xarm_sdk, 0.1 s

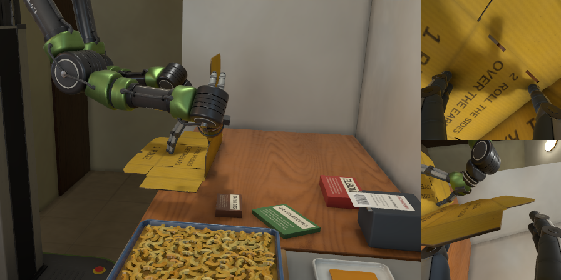R 597 -144 202, 0 99 17, 7 -17 98, 126, tips 0 -73 146, 12 74 147, -12 74 147. L 507 53 16, 0 -1 -100, 84 54 -1, 126, tips 0 75 145, 12 -74 146, -12 -75 146. Base. Camera 690 -1322 419, -9 96 -26, 99 10 3
right.set_servo_cartesian([596.5, -143.8, 201.6, 80.4, -3.9, -179.4])
right.set_gripper_position(850)
right.move_thumb(0.0, -73.2, 146.1)
right.move_index(11.5, 73.7, 146.7)
right.move_middle(-11.5, 73.7, 146.7)
left.set_servo_cartesian([506.7, 53.4, 15.7, -179.6, 0.4, 122.8])
left.set_gripper_position(850)
left.move_thumb(0.0, 74.7, 144.9)
left.move_index(11.5, -74.5, 146.5)
left.move_middle(-11.5, -74.6, 146.4)
base.move(0.0, 0.0, 0.0)

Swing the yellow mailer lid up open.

right.set_servo_cartesian([591.7, -131.7, 201.8, 91.9, -8.1, -182.6])
right.move_thumb(0.0, -72.2, 146.4)
right.move_index(11.5, 73.6, 146.8)
right.move_middle(-11.5, 73.6, 146.8)
left.set_servo_cartesian([504.1, 54.7, 6.2, -179.3, 0.0, 122.5])
left.set_gripper_position(847)
left.move_thumb(0.0, 75.7, 145.9)
left.move_index(11.5, -72.9, 146.9)
left.move_middle(-11.5, -72.6, 147.4)
base.move(-0.1, -0.1, 0.0)
